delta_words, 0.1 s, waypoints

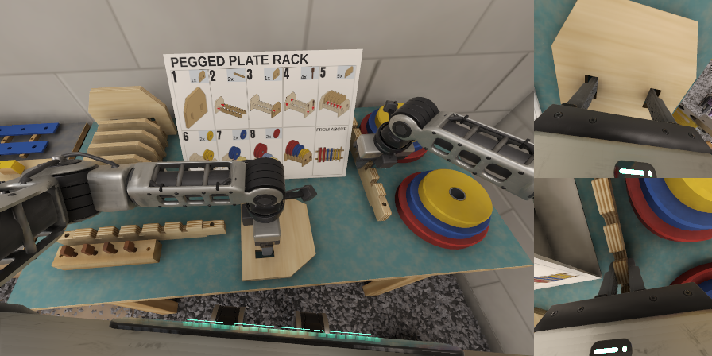R 259 493 377, -2 97 26, 100 0 7, 18. L -3 511 197, 0 100 0, 7 0 -100, 81. Base. Head 4 56. Camera 525, 0 83 56, 100 0 0

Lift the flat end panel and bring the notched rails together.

R right 29 up 71 near 40 ccw 9 close 18 L left 33 up 77 away 4 tipaway 1 tipright 10 close 10 B500500500 E500499
